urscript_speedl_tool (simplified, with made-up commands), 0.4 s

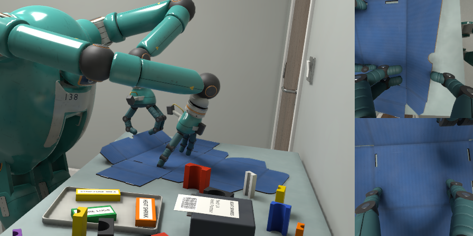R 25 375 1234, -30 94 19, 47 -3 88, 126, tips 0 -76 145, 12 74 147, -12 77 146. L -70 347 1346, 17 98 -9, -87 19 45, 51, tips 0 39 132, 12 -29 131, -12 -29 131. Base. Camera 393, 2 21 98, 100 -9 0

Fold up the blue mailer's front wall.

right: speedl(in_tool([0.001, 0.000, 0.000, 0.00, 0.00, 0.00]), a=5)
right: rq_move(14)
right: set_thumb([0.000, 0.000, 0.000])
right: set_index([0.000, 0.000, 0.000])
right: set_middle([0.000, -0.007, -0.001])
left: speedl(in_tool([0.000, -0.003, -0.002, 0.00, 0.00, 0.00]), a=5)
left: rq_move(193)
left: set_thumb([0.000, -0.012, -0.006])
left: set_index([0.000, 0.000, 0.000])
left: set_middle([0.000, 0.000, 0.000])
set_base([0.000, 0.000, 0.000])
